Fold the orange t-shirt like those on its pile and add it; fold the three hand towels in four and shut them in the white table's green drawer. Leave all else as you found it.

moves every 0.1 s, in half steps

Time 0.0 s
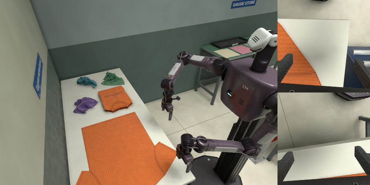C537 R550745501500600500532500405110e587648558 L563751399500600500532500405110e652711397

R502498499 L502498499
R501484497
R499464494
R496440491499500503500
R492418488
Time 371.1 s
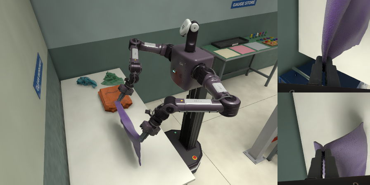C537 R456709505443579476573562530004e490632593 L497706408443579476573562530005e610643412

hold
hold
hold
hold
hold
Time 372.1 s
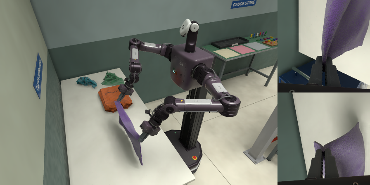C537 R456709505443579476573562530004e490632593 L497706408443579476573562530005e610643412

hold
hold
hold
hold
hold
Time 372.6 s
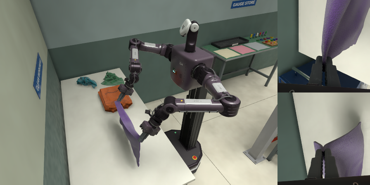C537 R456709505443579476573562530004e490632593 L497706408443579476573562530005e610643412

hold
hold
hold
hold
hold
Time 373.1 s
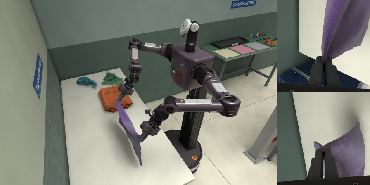C537 R456709505443579476573562530004e490632593 L497706408443579476573562530005e610643412

hold
hold
hold
hold
hold
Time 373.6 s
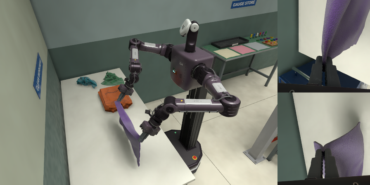C537 R456709505443579476573562530004e490632593 L497706408443579476573562530005e610643412

R499498503 L499498503
R488500499 L489498496
R477504498 L480502490
R469516499502500499500 L474518486500500500500
R472530502501500497500 L478534486501500497500
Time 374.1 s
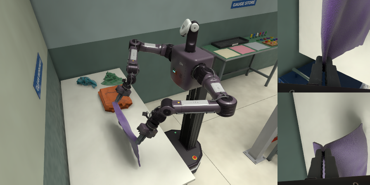C537 R451711504444579477573561531004e490633592 L492709405444579477573561530005e606643412

R502540510502500495500 L504542498502500495500
R534542520503500492500 L534542515503500492500
R551540525503500492500 L553538524504500494500
R553536524502500495500 L556536525502500495500e522502501
R553538524502500495500 L553538524502500495500
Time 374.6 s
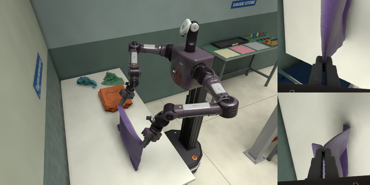C537 R461723509449583479577555532004e489638593 L502721409449583479577555532005e609644412

R550540523503500492500e499510498 L548536522502500495500
R549540524503500492500e498510496 L549538524503500492500
R550536523504500494500e498516496 L550538523503500492500
R551536525502500495500 L553536524502500495500
R552536522502500495500 L553534524502500495500
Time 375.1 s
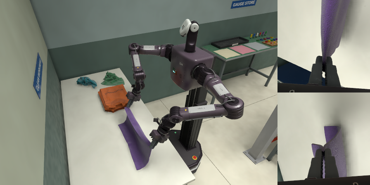C537 R474734514454587481580550533004e489642594 L516732414454587481580550533005e617647412

R553536524502500495500 L553536524502500495500
R550536523502500495500 L551536525502500495500
R549536524502500495500 L551534525
R550534523 L553534524502500495500
R551532525503500496500e499516489 L553534524
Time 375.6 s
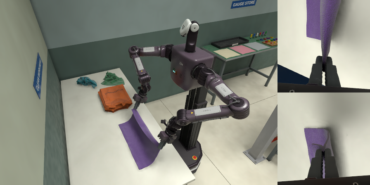C537 R488744520457589482582546534004e489649594 L530742420458589482582546534005e626649414

R551532525503500496500e499518489 L551534525503500496500
R552532522502500495500e502522490 L553534524
R550532523e500522491 L553532524500500496500
R551532525501500497500e502526490 L556532525500500496500
R549530524501500497500e501522488 L552530522503500496500
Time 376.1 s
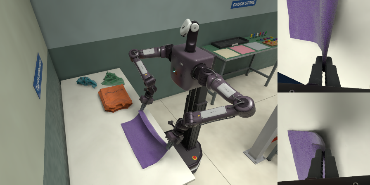C537 R502753526460590483583543535004e489654591 L544752426460590483583543535005e634650417

R540524519501500497500 L542524520
R528516513501500497500 L531518514501500497500
R518510509 L517510508
hold
hold
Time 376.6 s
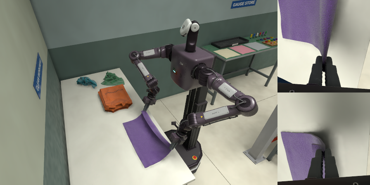C537 R507756528461591484584542535004e489658589 L550755428461591484584542535005e638650418

hold
R501498502
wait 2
R491490500501500497500 L493490499500500496500
R480482496503500492500 L481480493503500492500
R467474491505500487500 L465472486506500489500
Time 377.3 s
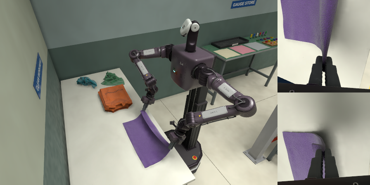C537 R504754527465592485585538536004e489656591 L547752427465592486585538535005e635650417

R456470487506500484500 L456472481506500484500
R450474484507500481500 L448476478507500481500
R448482483509500481500 L445480477506500480500
R445490482508500483500 L445490477507500481500
R445500482507500486500 L446500479506500484500
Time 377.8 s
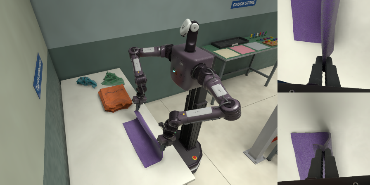C537 R489749522480598492590521538004e489650594 L532748420480598492590521537005e614649412

R447512481504500489500e500500476 L449512480505500487500
R449522482503500492500 L449522480503500488500e413504503
R449528482503502492500 L450532479504500489500e414508509
R452532483503502492500 L453536480504500489500e416508515
R457536485502500495500 L455540484502500490500
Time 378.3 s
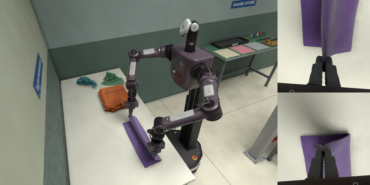C537 R475756516489599495592512538004e489653586 L517756414491600496592510538005e591651413

R459538484502500495500 L455540484502500490500
R460538486502500495500 L459542484505500491500
R464540488 L462542485503500492500
R474534492 L473536490501500493500
R486526498500500500500 L485526496502500495500
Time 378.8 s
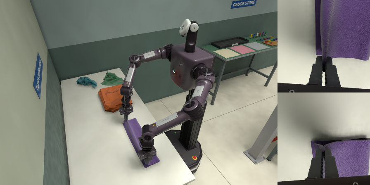C537 R466767512492600496592509538004e491660576 L507767410499600499592502538005e572658421

R496512500 L495512498501500497500
hold
R504498503
hold
hold
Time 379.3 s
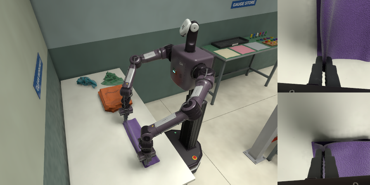C537 R465768511492600496592509538004e491661575 L507769410500600500592501538005e570659423

R502502504 L504502503498500501500
R504508505499500503500 L506506504496500506500
R505514506497500508500 L506512504494500511500
R505520506496500511500 L505516502494500516500
R504522505499500503500 L504520503
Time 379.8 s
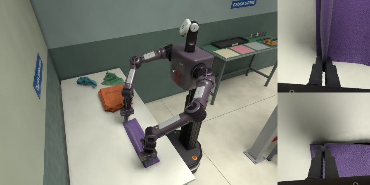C537 R466772512487599495592514538004e491662577 L507772410492600496592509538005e575660420

R504524505505500491500 L502520504501500497500
R502522504507500486500 L502518504502500490500
R499516503507500486500 L500514504502500490500
R502508504504500489500 L500506504503500492500
R504504503
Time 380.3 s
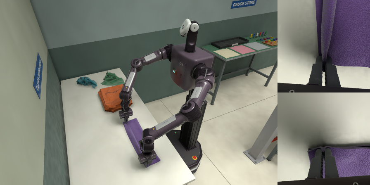C537 R466776512497600499592503538004e494666571 L507776410497600498592503538005e570663424

L504502503500500500500
hold
R501498502 L501498502
hold
hold
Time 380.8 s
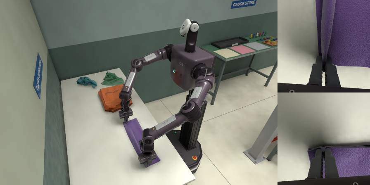C537 R466776512497600499592503538004e494666570 L507776410497600498592503539005e570663424

hold
R502500504
R501498502 L501498502
hold
hold
R502500504
R502500504500500500528 L502498504500500500537
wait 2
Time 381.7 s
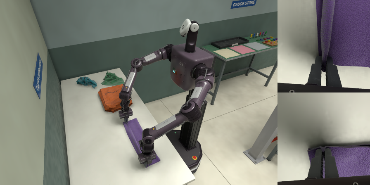C537 R466776511497600499592503538009e494666570 L507776410497600499592504538014e570663424

hold
L504498503
hold
hold
hold
hold
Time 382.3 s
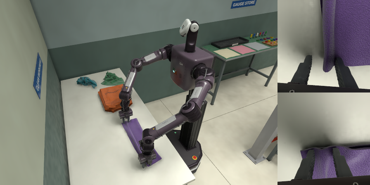C537 R466776511497600499592503538032e494666570 L507776410497600499592503539042e570663424

R503486505 L503482501499500498500
R502472510499498503500 L505464502500500496500
R501454513 L505450502503494496500
R503446512497500504500 L504446505503488496500
R506450513496500506500 L501454513501478497500
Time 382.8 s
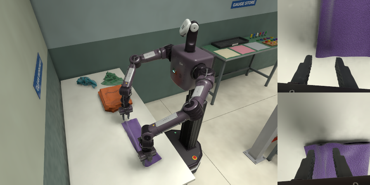C537 R466767513495600498592505539032e491661576 L508767410500600500590500543042e571658422

R509464515497500508500 L500466518500470500500
R511466519497500508500 L498472525500466500500
R515462522495500509500 L499472531500464500500
R519460526496500511500 L498470538500464500500
R523458531498500510500 L499466545500466500500
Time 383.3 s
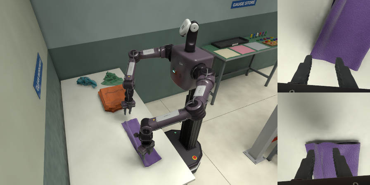C537 R470756519485599494591516538032e489654588 L507758418500600500570500571042e574656420

R527454534497500508500e497470546 L497466550500466500500
R528450536495500509500e500468547 L496466553500466500500
R530450537495500509500 L497464554500466500500
R531450538497500508500 L498464556500466500500
R524458533498500505500 L498470547500474500500
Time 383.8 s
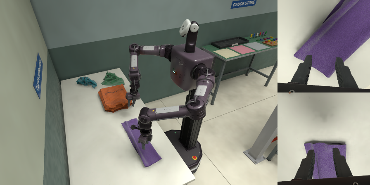C537 R477743528478597491589524538032e489647602 L506749431500600499546501589042e574655420

R517470523498500505500 L498478534502482499500
R510484511 L500488518502490499500
L501496506500496500500
hold
hold
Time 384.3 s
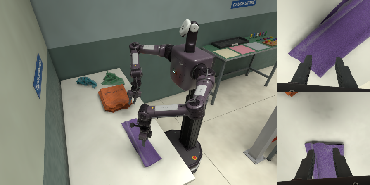C537 R479739530475596490589526537032e490645606 L505747435500600500538500592042e574654420

hold
hold
L496504515500494500500
L492512530500484500500
L486522546500476500500
L484528556500470500503
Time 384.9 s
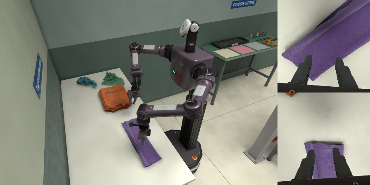C537 R479739530476596490589526537032e490645606 L503749441500600500528500596042e570657422

L483528559500466500500
L484526556500466500500
L486524551500466500500
L488524545500466500504
R503498501 L491522537500466500500
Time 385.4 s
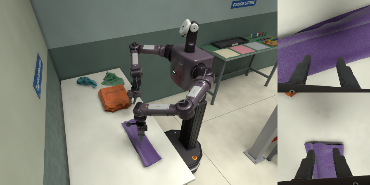C537 R479740531476596490589526537032e490645606 L498757455501600500496500600046e562663429

L490524531499466503500
L489534534501466502500
L490544536500468500500
L493540528500474500500
L494528516500482500500
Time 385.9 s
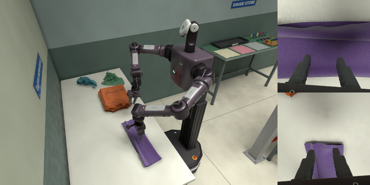C537 R479739531476596490589526537032e490645606 L495767464501600500466500594046e558671435

L498512505498490501500
L502504504
L503500501501500502500
hold
hold
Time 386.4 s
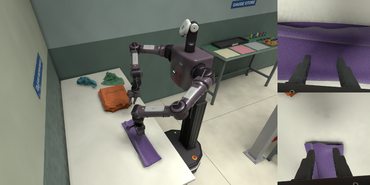C537 R479739531476596490589526537032e490645606 L495769465500600500462500592046e557672436

hold
hold
L504498498
hold
hold
hold
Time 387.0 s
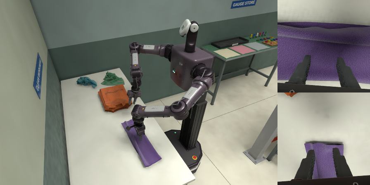C537 R479739531476596490589526537032e490645606 L495769464500600500462500592046e557672436

L503512501500498500500e490500511
L503524501500496500500
L503528501500496500500
L503526501500496500500
L501516502
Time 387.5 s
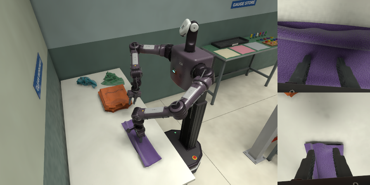C537 R479740531476596490589526537032e490645606 L495776465501600500459500591046e556674438

hold
hold
hold
L502500499
L502502499
L504502500
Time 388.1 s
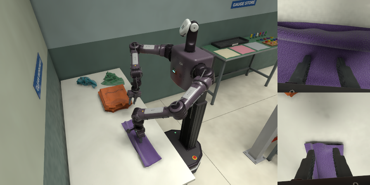C537 R479739531476596490589526537032e490645606 L495776465500600500459500591046e556674439

L503502501
L503504501
hold
L503502501
L503504501
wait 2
L503502501500500500492
L503504501
hold
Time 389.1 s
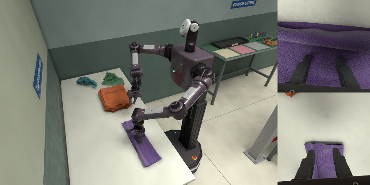C537 R479739531476596490589526537032e490645606 L495777465500600500459500591046e556675439

hold
hold
L504504500500500500497
hold
hold
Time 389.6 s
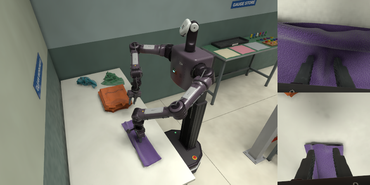C537 R479740531476596490589526537032e490645606 L495777465500600500459500591036e556675439

L504504500500500500492
hold
hold
hold
L504504500500500500492
hold
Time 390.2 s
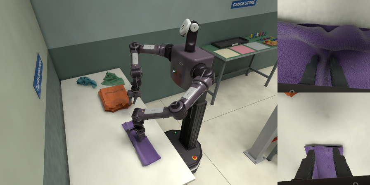C537 R479739531476596490589526537032e490645606 L495777465500600500459500591021e556675439

L503506501500500500497
hold
L504504500500500500492
hold
L504504498500500500495
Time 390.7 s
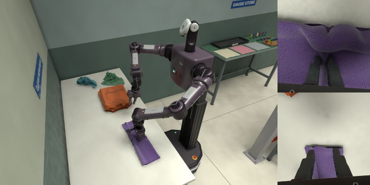C537 R479739531476596490589526537032e490645606 L495777465500600500459500591013e556675439

hold
L504504500500500500496
hold
L504504500500500500497
hold
L504504500499500498497
hold
L504504500500500500497
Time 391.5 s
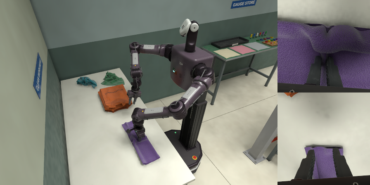C537 R479739531476596490589526537032e490645606 L495777465500600500459500591009e556675439

hold
hold
hold
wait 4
L504490498
L504472498
